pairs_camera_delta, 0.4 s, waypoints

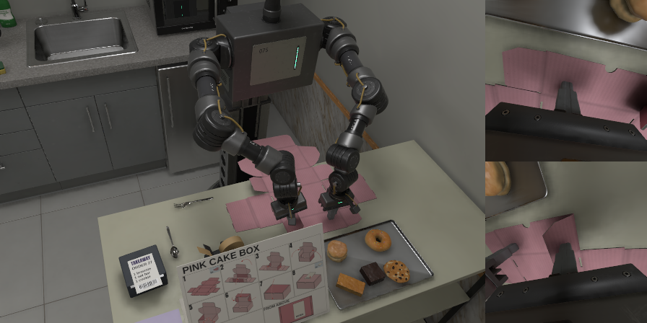R 171 207 1417, 18 63 75, -93 35 -7, 0. L 322 198 1478, -4 70 72, -95 20 -25, 0. Base. Camera 1194, 5 -70 -71

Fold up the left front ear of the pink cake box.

R: position x=+13 y=+17 z=+23 rotation rx=-0.6 ry=-1.5 rz=+1.3 | L: position x=-2 y=+0 z=-1 rotation rx=+0.0 ry=-0.1 rz=+0.3 | base forward=+0 left=+0 turn_left=+0.0
